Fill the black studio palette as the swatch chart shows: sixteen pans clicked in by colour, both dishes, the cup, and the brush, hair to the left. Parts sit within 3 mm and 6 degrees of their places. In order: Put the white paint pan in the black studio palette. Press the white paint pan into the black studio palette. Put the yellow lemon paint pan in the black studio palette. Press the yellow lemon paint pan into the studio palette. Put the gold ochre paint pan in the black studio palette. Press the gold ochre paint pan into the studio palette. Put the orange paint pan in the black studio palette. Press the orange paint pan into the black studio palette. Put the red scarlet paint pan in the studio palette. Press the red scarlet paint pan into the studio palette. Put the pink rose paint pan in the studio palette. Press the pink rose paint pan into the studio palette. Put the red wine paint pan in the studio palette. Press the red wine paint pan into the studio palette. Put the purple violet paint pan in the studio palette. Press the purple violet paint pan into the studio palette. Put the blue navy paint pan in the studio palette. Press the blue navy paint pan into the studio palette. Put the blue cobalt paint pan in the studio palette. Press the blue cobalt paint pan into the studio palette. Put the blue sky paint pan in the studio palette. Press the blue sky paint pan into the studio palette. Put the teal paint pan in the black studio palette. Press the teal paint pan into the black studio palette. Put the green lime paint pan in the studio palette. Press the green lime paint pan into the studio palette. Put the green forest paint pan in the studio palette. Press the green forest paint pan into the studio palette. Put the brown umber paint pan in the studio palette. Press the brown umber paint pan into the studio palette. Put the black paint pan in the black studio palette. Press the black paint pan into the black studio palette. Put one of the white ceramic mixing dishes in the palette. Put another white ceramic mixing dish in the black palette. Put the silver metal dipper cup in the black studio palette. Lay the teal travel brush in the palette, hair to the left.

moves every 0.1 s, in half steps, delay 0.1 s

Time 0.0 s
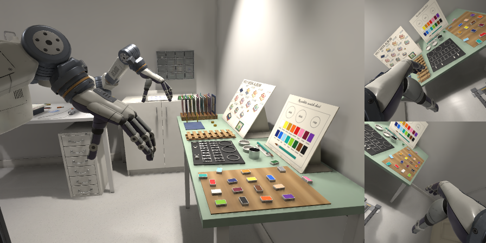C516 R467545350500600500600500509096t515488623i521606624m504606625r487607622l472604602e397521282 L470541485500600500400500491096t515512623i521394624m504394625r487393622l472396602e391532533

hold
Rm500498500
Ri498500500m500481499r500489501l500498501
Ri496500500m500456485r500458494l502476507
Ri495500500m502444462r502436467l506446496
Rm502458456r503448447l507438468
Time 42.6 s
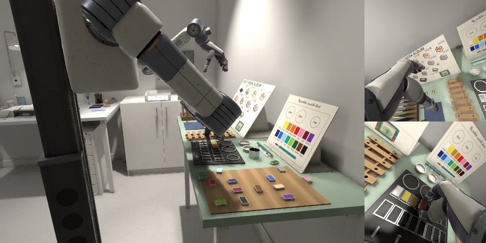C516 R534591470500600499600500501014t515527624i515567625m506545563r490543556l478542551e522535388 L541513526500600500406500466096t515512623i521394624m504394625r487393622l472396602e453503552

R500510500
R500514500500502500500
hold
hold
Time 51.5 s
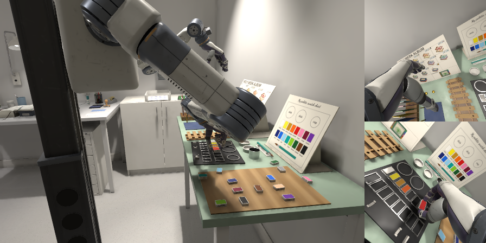C516 R532588454499600500597501525014t515527624i515567625m507545563r490542556l478542551e529531367 L542513526500600500406500466096t515512623i521394624m504394625r487393622l472396602e453503552

R507514542500530500500
R505520527501524499500
R503514511501514499500
hold
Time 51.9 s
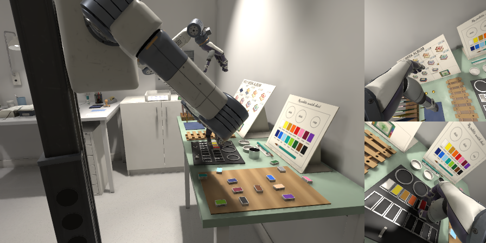C516 R534591463499600500600501503014t515527624i515567625m507545563r490543556l478542551e524536380 L541513526500600500406500466096t515512623i521394624m504394625r487393622l472396602e453503552

hold
R500500500
hold
R501504501
R501508501500498500500
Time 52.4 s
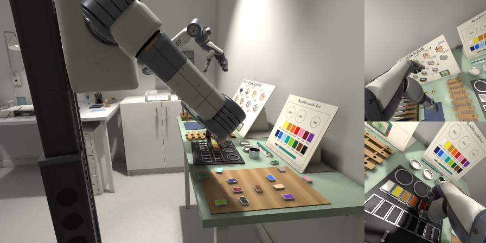C516 R534591463500600500600500501014t515527624i515567625m507545563r490543556l478542551e523536381 L541513526500600500406500466096t515512623i521394624m504394625r487393622l472396602e453503552

R500512500
R500514500
hold
hold
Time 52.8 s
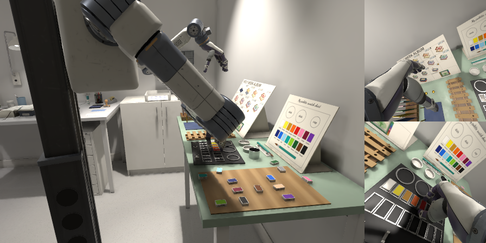C516 R534594463500600500600500502014t515527624i515567625m507545563r490543556l478542551e522537381 L541513526500600500406500466096t515512623i521394624m504394625r487393622l472396602e453503552

R500502500
Rt499508498i502493498
Rt499506499i501494499
R500500500t500502500i500498500
Rt500499500i499501500
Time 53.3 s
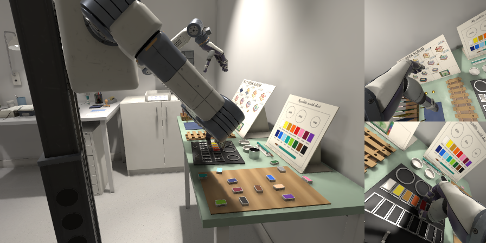C516 R534594463500600500600500501015t514527624i515567625m507545563r490543556l478542551e522537381 L541513526500600500406500466096t515512623i521394624m504394625r487393622l472396602e453503552

R500498500t501497500i500503500
R500496500t500495500i500505500
R500488500t500493500i500507500m500499505r500498504l501498504e510492501
R496482499t500495500i500505500m500500506r500499504l500499503
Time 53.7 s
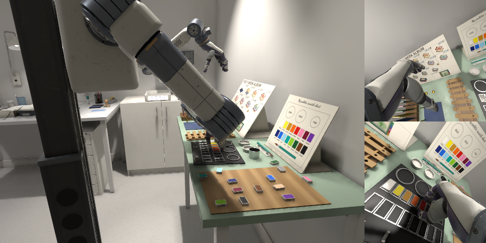C516 R534593463500600500600500502021t515523624i515571625m507545563r490543556l478542551e522537381 L541513526500600500406500466096t515512623i521394624m504394625r487393622l472396602e453503552

R484484499i500502500m500500506r500498507l501498506
R473490500m500500506
R469500498r500500504l500499502
R473506500m500499504r500500502l500500502
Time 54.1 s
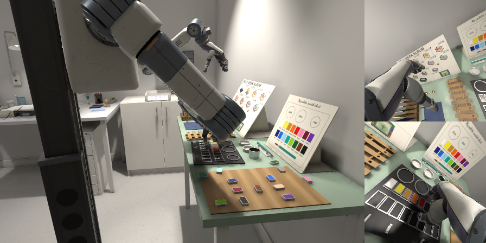C516 R530590463500600500600500501026t515519624i515575625m507544571r490541563l479539557e523536381 L541513526500600500406500466096t515512623i521394624m504394625r487393622l472396602e453503552

R484514499r500500502
R494518500l501499502
R499520499r500500502l501500501
R499526499i501500500l501500501
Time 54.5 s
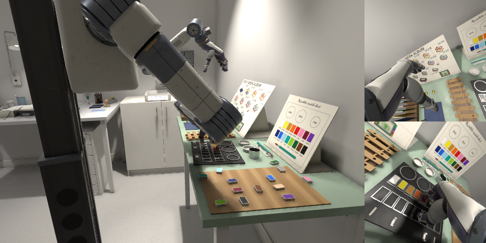C516 R527592463501600501600499501025t515519624i514575625m507543574r490541565l478539559e521538381 L541513526500600500406500466096t515512623i521394624m504394625r487393622l472396602e453503552

hold
hold
Ri501501501
hold
R496520499
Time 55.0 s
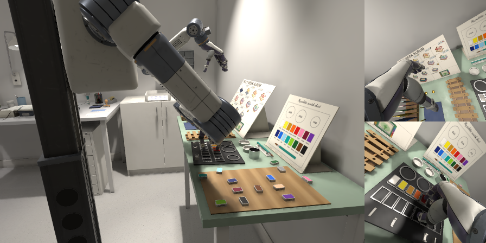C516 R528592463502600501600498501025t515519624i514574624m507543574r490541566l479539559e521538382 L541513525500600500406500466096t515512623i521394624m504394625r487393622l472396602e453503552

R496504499i501502502
R500488497497498506500
R510476493499490504500i501500501e521482484
R521472484501482501500e533474465
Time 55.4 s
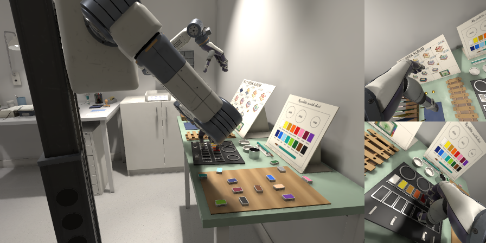C516 R527591463501600500600499502026t515519624i515576626m507543574r490541566l479539559e521538381 L542513526500600500406500466096t515512623i521394624m504394625r487393622l472396602e453504552

R538480467504472501500i500499499e539468438
R552490456504464501500
R562494451504460501500
R560498452506460503500
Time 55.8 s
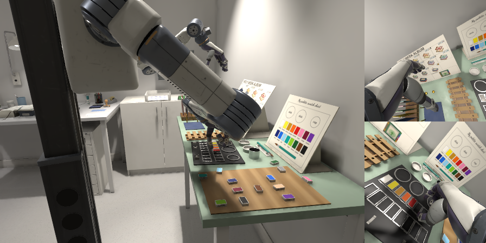C516 R536587456500600502597499524025t515519624i516575625m507543574r490541566l479539559e529532370 L541513526500600500406500466096t515512623i521394624m504394625r487393622l472396602e453503552

R562500451506460503500
R560500450506460503500e521444416
R559500451506460503500
R562500451506460503500
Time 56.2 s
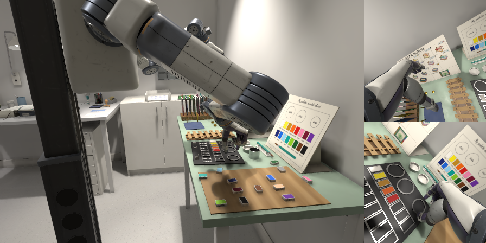C516 R549587446497600505586500551026t515519624i515575625m507543574r490541566l479539559e534522351 L541513526500600500406500466096t515512623i521394624m504394625r487393622l472396602e453503552

R562500451504460504500
R562500451504460504500
R562500451504460504500
R558500453504462504500e525424485
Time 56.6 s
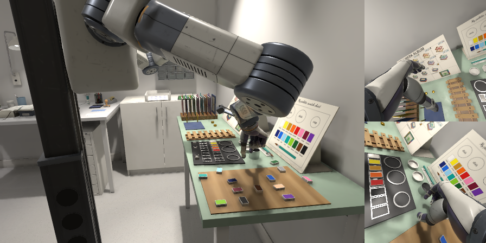C516 R561587436493600507567500574026t515519624i515575625m507543574r490541566l479539559e536510339 L541513526500600500406500466096t515512623i521394624m504394625r487393622l472396602e453503552

R548498463503470503500e528422502
R541498470503476503500e526434513
R533500476501480501500e517456513
R534500475501482501500e507482507
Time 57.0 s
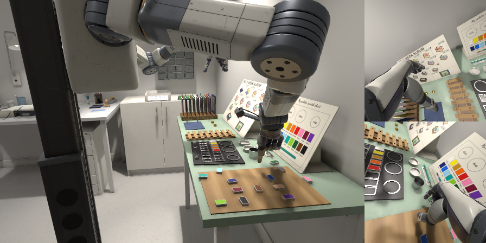C516 R571587428489599507550499586026t515519624i515575625m507543574r490541566l479539559e541495338 L541513526500600500406500466096t515512623i521394624m504394625r487393622l472396602e453503552

R536500473500478503500e493514493
R536500470502474504500e483546487
R537500469503472503500e480556489
R547500461503468503500
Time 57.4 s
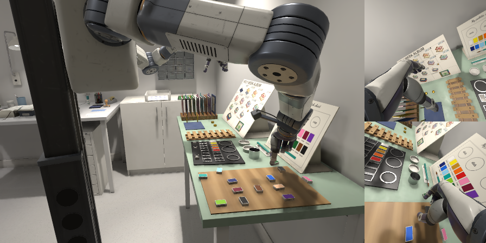C516 R578587422486599506536499593026t515519624i515575625m507543574r490541566l479539559e540497337 L541513526500600500406500466096t515512623i521394624m504394625r487393622l472396602e453503552

R556500457502464504500
R561502455502460504500
R559502457502460504500
R548504463502466504500
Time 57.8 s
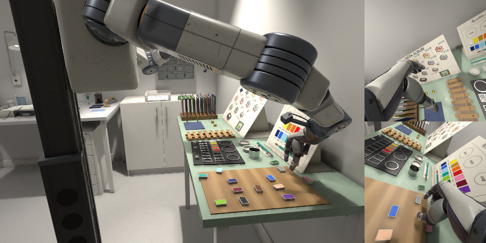C516 R590587413482598504510498599026t515519624i515575625m507543574r490541566l479539559e539506342 L541513526500600500406500466096t515512623i521394624m504394625r487393622l472396602e453503552

R537506472500476503500
R529508478499482501500
R526506481499484501500
R518504487499488501500
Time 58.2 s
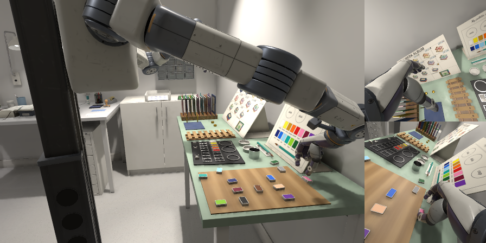C516 R597588407480598501493497600026t515519624i515575625m507543574r490541566l479539559e542509358 L541513526500600500406500466096t515512623i521394624m504394625r487393622l472396602e453503552

R505504494
R500502497497498500500
hold
hold
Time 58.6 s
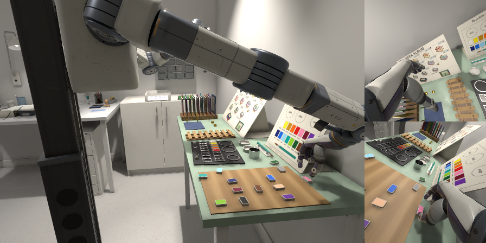C516 R599588406479598500489497599026t515519624i515575625m507543574r490541566l479539559e543510371 L541513526500600500406500466096t515512623i521394624m504394625r487393622l472396602e453503552

hold
hold
Rt501502500i500498500
Rt501507499i500494499m500500498r500500498l500500499
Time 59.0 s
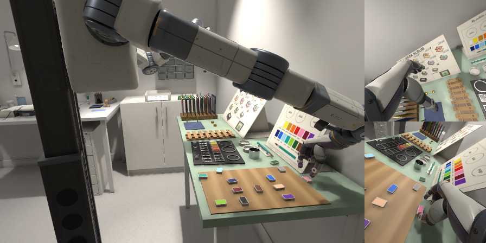C516 R599588406479598500489498599026t515519624i515575625m507543574r490541566l479539559e543509372 L541513526500600500406500466096t515512623i521394624m504394625r487393622l472396602e453503552

Rt501502500i500499500m499500500r500499500l500500501
Rt500506499i500495499m500500499r500500499l500500499
Rt500501500i500499500m500500501r500500501l500500501
Rt500505499i500495499m500500499r500500498l500500499
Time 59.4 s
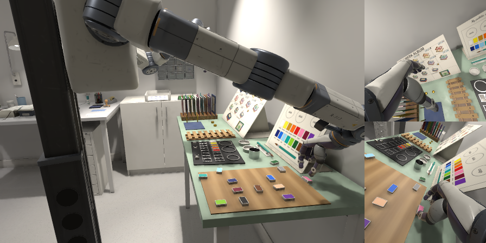C516 R599588406479598500489498599018t515524624i516571625m506543573r490540566l479539559e543509371 L541513526500600500406500466096t515512623i521394624m504394625r487393622l472396602e453503552

R501502499501498499500t500494501i500505501m500500501r500500501l500500501
R503506497501496490500
R500510497501492482500r500500501
R498514490501490476500
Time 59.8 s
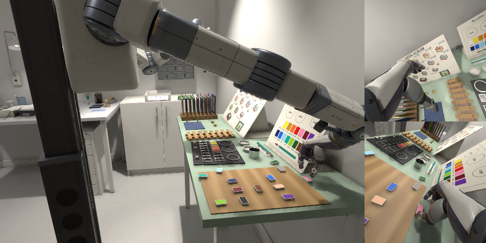C516 R599589406484599500487498599024t515520625i516574625m506543574r490540566l478539560e543510369 L541513526500600500406500466096t515512623i521394624m504394625r487393622l472396602e453503552

R500516492502490474500
R500512494503492479500
R500506500502496489500
R500502500
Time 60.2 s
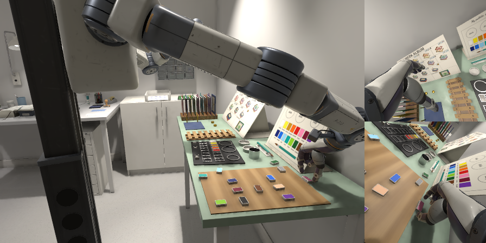C516 R600592404500600500480500598025t515519625i516575626m506543574r490540566l478539560e541510354 L541513526500600500406500466096t515512623i521394624m504394625r487393622l472396602e453503552

hold
hold
R499514499t500504499i500497499
R499526499t500509499i500493499m500500498r500500498l501500498
R500520500t500503500i500498500m499500500r500500499l501500500
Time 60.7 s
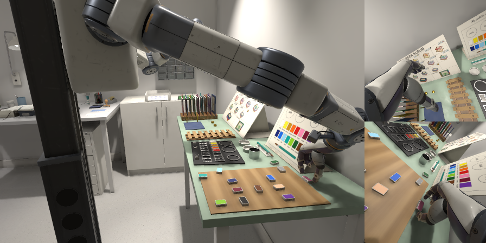C516 R600593404500600500480500598025t515519625i516574625m506543574r490540566l478539560e541510354 L541513526500600500406500466096t515512623i521394624m504394625r487393622l472396602e453503552

R503506500t500505499i500496499m500500499r500500499l501500499
Rt499497500i499502500m500500502r500500501l500500501
Rm500500501
Rt500502501i500497501
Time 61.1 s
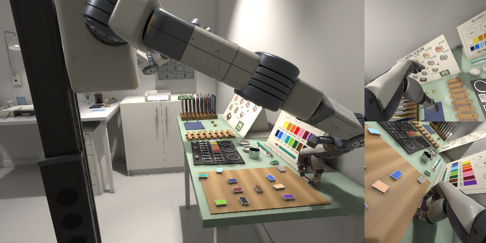C516 R600596404500600500480500598017t515525624i516570624m506543573r490540565l479539559e540512356 L542513526500600500406500466096t515512623i521394624m504394625r487393622l472396602e453503552

Rt500506501i500490501
Rt500502500i500499500
Rt501507498i501494498m500500498r500500498l500500498
R500498500t501510497i501493497m500500497r500500497l501500497
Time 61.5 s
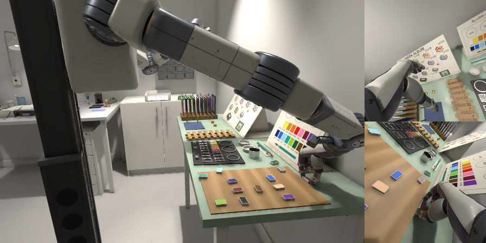C516 R600596404500600500480500598015t515525625i515568626m506543574r490540566l479539560e540512356 L541513526500600500406500466096t515512623i521394624m504394625r487393622l472396602e453503552

R499484501499506499500m500500497e503482470
R496470504500512497500m500500497r500500497l501501497
R481466512500522497500t500507499m500500497r500500497
R464470527500532497500m500500497l500500498
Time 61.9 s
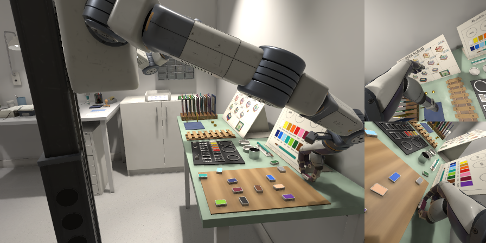C516 R600592404501600500484500599013t515527624i515568625m506543571r490540563l479539557e541509351 L542513526500600500406500466096t515512623i521394624m504394625r487393622l472396602e453503552

R452478537500538494500m500500497r500500497l500500498
R449488540500538494500
R448496542501536496500m500500497r500501497l500501498e502460472
R451498541501536496500e517446497
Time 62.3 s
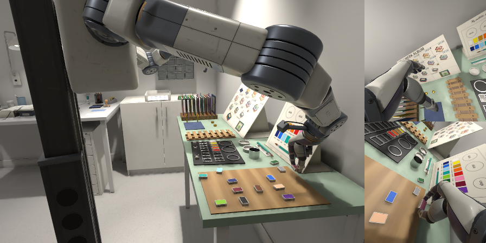C516 R591588411504600498509502600014t515527624i515568625m506543567r490540559l479540554e538503337 L541513526500600500406500466096t515512623i521394624m504394625r487393622l472396602e453503552

R457498534500530497500m500500497r500501498l500501498e522446512
R463498528500526500500e516462512
R466500525500524500500e503494503
R462502530499526499500m500501499r500501499l500501499e488530492
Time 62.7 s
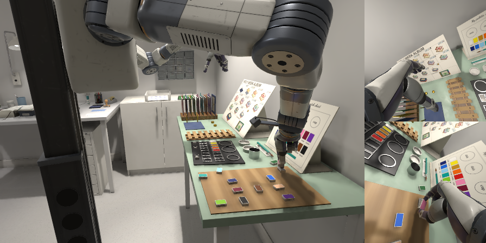C516 R582588418506600497531501595014t515527624i515568625m506543564r490541557l478541552e541492337 L541513526500600500406500466096t515512623i521394624m504394625r487393622l472396602e453503552

R457502534498530496500e480554489
R456500536498534496500
R455498540498536496500t500508498m500501500r499501499
R453498541497538494500
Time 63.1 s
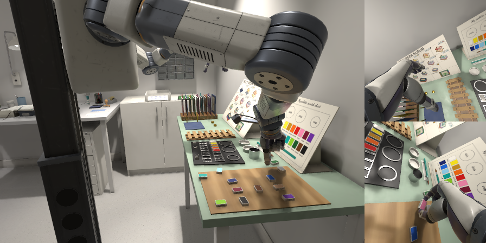C516 R573588425507600494550501587014t515527624i515568625m506544563r490542556l478542551e538501336 L541513526500600500406500466096t515512623i521394624m504394625r487393622l472396602e453503552

R452500543496538496500
R449500543496538496500
R449500543497538497500
R449500540497538497500
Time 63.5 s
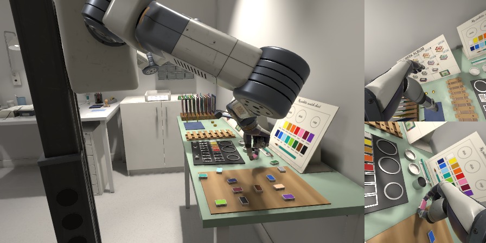C516 R563588434507599490572502570014t515527624i515568625m506545563r489543556l478542551e536512342 L541513526500600500406500466096t515512623i521394624m504394625r487393622l472396602e453503552

R449500540494536497500e497538568
R449502543494536497500e496536575
R451502544494538497500
R451502541496538499500
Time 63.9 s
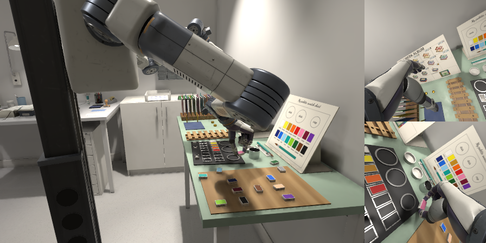C516 R552588442506599486588502548014t515527624i515568625m506545563r489543556l478542551e535521355 L541513526500600500406500466096t515512623i521394624m504394625r487393622l472396602e453503552

R449500540494536500500e483532583
R448502542494536500500e484524588
R449506543493536499500e477524590
R456512536494534500500e469524578
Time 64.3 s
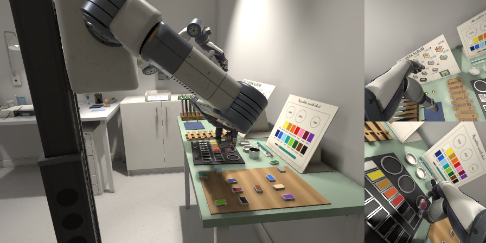C516 R541588451502598482598502522014t515527624i515568625m506545563r489543556l478542551e531528372 L541513526500600500406500466096t515512623i521394624m504394625r487393622l472396602e453503552

R470518527496528499500
R482520513497518500500
hold
R500502500500502500500
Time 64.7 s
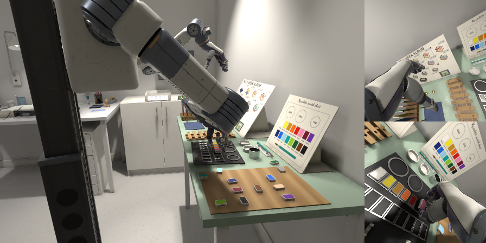C516 R534591456498598478600502502014t515527624i515568625m506545563r489543556l478542551e526533385 L541513526500600500406500466096t515512623i521394624m504394625r487393622l472396602e453503552

hold
hold
R499502504
R499504507500502500500
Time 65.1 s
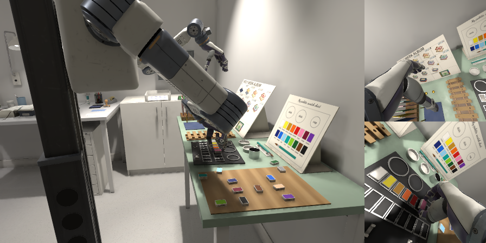C516 R534591457498598478600502501014t515527624i515568625m506545563r489543556l478542551e525533385 L541513526500600500406500466096t515512623i521394624m504394625r487393622l472396602e453503552

R497504506
R499506501
R500510500
R500512500
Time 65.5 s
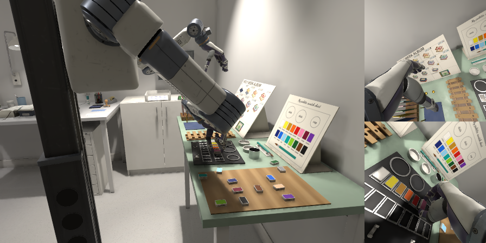C516 R533593457498598478600502500014t515527624i515568625m506545563r489543556l478542551e524533386 L541513526500600500406500466096t515512623i521394624m504394625r487393622l472396602e453503552

R500508500
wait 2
Rt501504499i501497499
R501500499t500499500i500499500
R501498499t500498500i500502500
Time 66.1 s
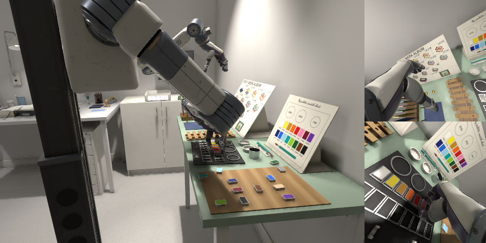C516 R533594457498598478600502500014t514527624i515568625m506545563r489543556l478542551e524534387 L541513526500600500406500466096t515512623i521394624m504394625r487393622l472396602e453503552

R500496500t500496500i500504500
R500488500506500500500t500493500i500506500m500499503r500499502l500499501
R496480499513500498500m500499507r501497503l501497503
R486482495518500498500m500498507r500498506l500499504
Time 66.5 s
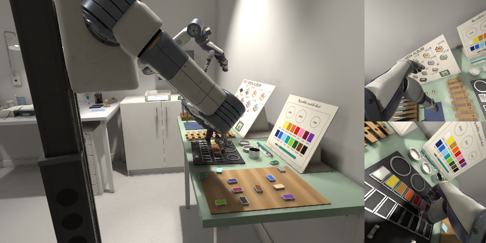C516 R533593457498598480600502500020t514523624i515572625m506545564r490542556l478542551e524534386 L541513526500600500406500466096t515512623i521394624m504394625r487393622l472396602e453503552

R471490493521500498500m500499507r500499504l501499506
R470500491521500498500r500500503l501499505
R474508492521500498500m500501503r500500502l501499504
R486514495r500500502
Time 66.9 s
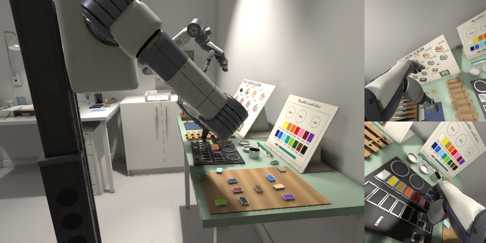C516 R529590457500600494600500500025t514519624i515575625m506543572r490540562l478540557e524536379 L541513526500600500406500466096t515512623i521394624m504394625r487393622l472396602e453503552

R496518499r500500502e500502494
R500520500m500500501r500500502l500500501
R499524501i500500501r500500502
R497524500r500500502
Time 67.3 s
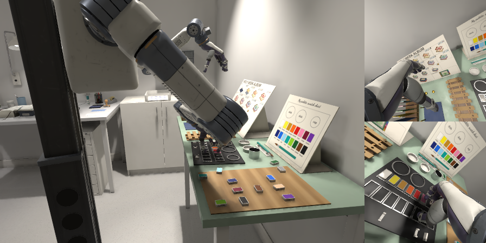C516 R528592456501600500600499500025t514519624i514574624m506544574r490540564l479539559e523537376 L541513526500600500406500466096t515512623i521394624m504394625r487393622l472396602e453503552

Ri501501502
R499522499
Ri502501502
R499520499
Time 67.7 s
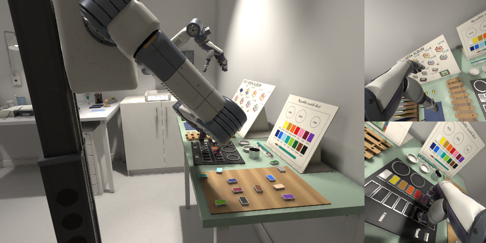C516 R528592457503600500600497500025t514519624i514574625m506543574r490540566l478539559e523537376 L541512525500600500406500466096t515512623i521394624m504394625r487393622l472396602e453503552

R499506499
R500488497499498507500
R504478493
R505474480500498503500i500500499
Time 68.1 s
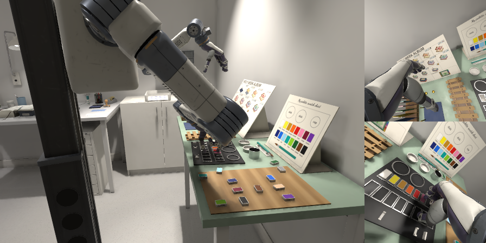C516 R527590456501600500600499500025t514519624i516575627m506544574r490540566l478539560e523537376 L542513526500600500406500466096t515512623i521394624m504394625r487393622l472396602e453504552

R508480450499496501500i499499499e518484451
R513488425500496500500e518480424
R518494407500494500500e513476403
R519500400500494500500e507472392
